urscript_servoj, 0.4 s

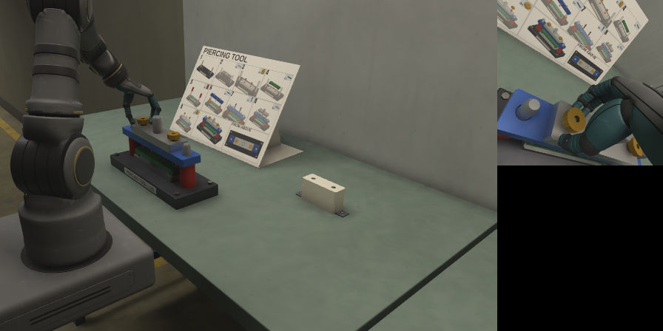R joints -41 16 20 103 -48 64 103, 371 308 143, 0 -1 -100, 94 -34 0, 34, tips 13 16 104, 20 63 105, 5 63 106. Torso joints 545. Base. Camera -134 -708 500, 60 70 -40, 77 -64 2
servoj([-0.7112, 0.2823, 0.3453, 1.8005, -0.8407, 1.1135, 1.7924])
rq_move(147)
set_thumb([0.013, 0.016, 0.104])
set_index([0.020, 0.063, 0.105])
set_middle([0.005, 0.063, 0.106])
set_torso([0.545])
set_base([0.000, 0.000, 0.0000])

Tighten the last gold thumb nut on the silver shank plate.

servoj([-0.7135, 0.2876, 0.3447, 1.7945, -0.8410, 1.1184, 1.7973])
rq_move(176)
set_thumb([0.013, 0.021, 0.104])
set_index([0.020, 0.061, 0.105])
set_middle([0.006, 0.057, 0.105])
